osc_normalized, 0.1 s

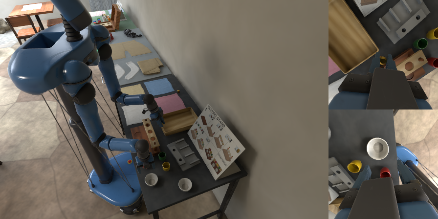R 345 -334 942, 1 0 -100, -95 -31 -1, 77. L 440 5 972, 36 -16 -92, -43 -90 -1, 21. Base. Camera 481 -965 2015, -1 73 -68, 100 -1 -3

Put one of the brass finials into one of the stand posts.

[0.000, 0.000, 0.000, 0.000, 0.000, 0.000, -0.64, -0.042, -0.128, 0.009, -0.009, -0.006, -0.060, 0.99, 0.000, 0.000, 0.000]
